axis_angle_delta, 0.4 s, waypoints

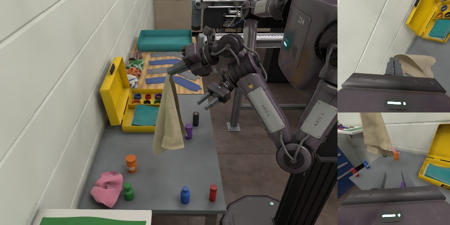R 389 -173 207, 76 56 -33, 59 -80 -1, 43. L 526 56 495, 84 -21 -51, -55 -40 -74, 2. Base. Camera 503 854 905, 4 -81 -59, -100 -3 -2

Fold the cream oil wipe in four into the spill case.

right position: -0.1 0.9 0.5; rotation: 0.53 -0.77 0.37 2.2
left position: 0.1 0.1 -0.1; rotation: -0.79 0.22 0.57 10.7; gripper: 0.0
base: 0.0 0.0 0.0
